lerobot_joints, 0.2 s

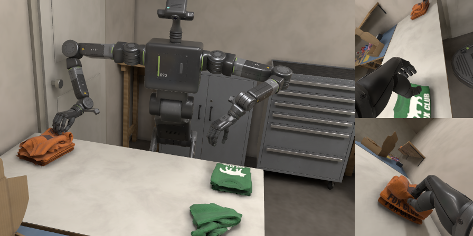R joints 70 93 -135 116 -59 -65 147, 323 -495 836, 61 -19 -77, 73 -22 64, 1, tips 19 35 124, 20 52 126, 5 50 125, -13 51 122, -29 54 110. L joints 64 80 -78 119 99 -47 -35, 358 269 904, 0 1 -100, -42 91 1, 40, tips 15 -19 125, 21 -74 126, 4 -75 125, -13 -75 122, -28 -76 110. Torso joints 312. Base. Camera 1839 237 1590, -92 -10 -37, -13 99 7
{"right_j1.pos": 69.7, "right_j2.pos": 93.2, "right_j3.pos": -135.2, "right_j4.pos": 115.7, "right_j5.pos": -59.4, "right_j6.pos": -64.8, "right_j7.pos": 147.2, "right_grip.pos": 1, "right_thumb_x.pos": 18.6, "right_thumb_y.pos": 35.3, "right_thumb_z.pos": 124.1, "right_index_x.pos": 19.7, "right_index_y.pos": 52.2, "right_index_z.pos": 126.1, "right_middle_x.pos": 4.9, "right_middle_y.pos": 49.8, "right_middle_z.pos": 125.4, "right_ring_x.pos": -12.5, "right_ring_y.pos": 51.1, "right_ring_z.pos": 121.7, "right_little_x.pos": -28.7, "right_little_y.pos": 53.5, "right_little_z.pos": 109.9, "left_j1.pos": 64.2, "left_j2.pos": 80.1, "left_j3.pos": -78.1, "left_j4.pos": 119.0, "left_j5.pos": 99.0, "left_j6.pos": -47.0, "left_j7.pos": -35.5, "left_grip.pos": 42, "left_thumb_x.pos": 15.0, "left_thumb_y.pos": -19.3, "left_thumb_z.pos": 124.7, "left_index_x.pos": 20.8, "left_index_y.pos": -74.2, "left_index_z.pos": 125.5, "left_middle_x.pos": 3.9, "left_middle_y.pos": -74.8, "left_middle_z.pos": 125.4, "left_ring_x.pos": -12.8, "left_ring_y.pos": -74.6, "left_ring_z.pos": 121.9, "left_little_x.pos": -27.7, "left_little_y.pos": -76.5, "left_little_z.pos": 109.6, "t1.pos": 311.6, "forward.pos": 0.0, "left.pos": 0.0, "turn_left.pos": 0.0}

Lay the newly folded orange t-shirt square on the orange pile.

{"right_j1.pos": 69.7, "right_j2.pos": 93.2, "right_j3.pos": -135.2, "right_j4.pos": 115.7, "right_j5.pos": -59.4, "right_j6.pos": -64.8, "right_j7.pos": 147.2, "right_grip.pos": 28, "right_thumb_x.pos": 14.6, "right_thumb_y.pos": 23.3, "right_thumb_z.pos": 124.1, "right_index_x.pos": 20.7, "right_index_y.pos": 70.2, "right_index_z.pos": 125.0, "right_middle_x.pos": 3.9, "right_middle_y.pos": 68.8, "right_middle_z.pos": 125.4, "right_ring_x.pos": -12.5, "right_ring_y.pos": 65.1, "right_ring_z.pos": 121.7, "right_little_x.pos": -27.7, "right_little_y.pos": 71.5, "right_little_z.pos": 108.9, "left_j1.pos": 64.2, "left_j2.pos": 80.1, "left_j3.pos": -78.1, "left_j4.pos": 119.1, "left_j5.pos": 99.0, "left_j6.pos": -47.0, "left_j7.pos": -35.5, "left_grip.pos": 42, "left_thumb_x.pos": 14.8, "left_thumb_y.pos": -19.4, "left_thumb_z.pos": 124.7, "left_index_x.pos": 20.7, "left_index_y.pos": -74.1, "left_index_z.pos": 125.5, "left_middle_x.pos": 3.9, "left_middle_y.pos": -74.8, "left_middle_z.pos": 125.5, "left_ring_x.pos": -12.0, "left_ring_y.pos": -74.2, "left_ring_z.pos": 121.8, "left_little_x.pos": -27.6, "left_little_y.pos": -76.7, "left_little_z.pos": 109.6, "t1.pos": 311.6, "forward.pos": 0.1, "left.pos": -0.1, "turn_left.pos": 0.0}
